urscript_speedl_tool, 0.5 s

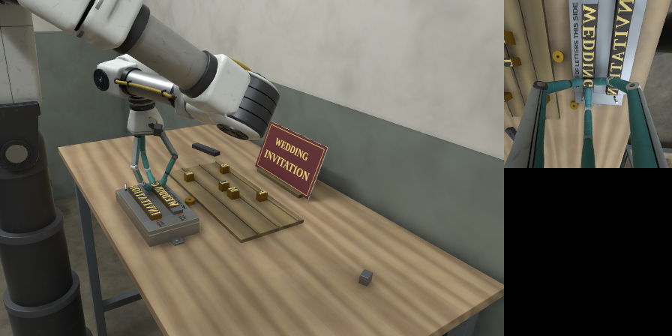R -235 474 970, 7 100 4, -100 7 -7, 17, tips 0 -18 199, 16 10 199, -7 4 196. Base. Camera 529, 1 40 92, 100 -3 0

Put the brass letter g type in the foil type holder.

speedl(in_tool([-0.001, -0.003, 0.002, -0.04, 0.01, 0.00]), a=5)
rq_move(252)
set_thumb([0.000, 0.000, 0.000])
set_index([0.000, 0.000, 0.000])
set_middle([0.000, 0.000, 0.000])
set_base([0.000, 0.000, 0.000])
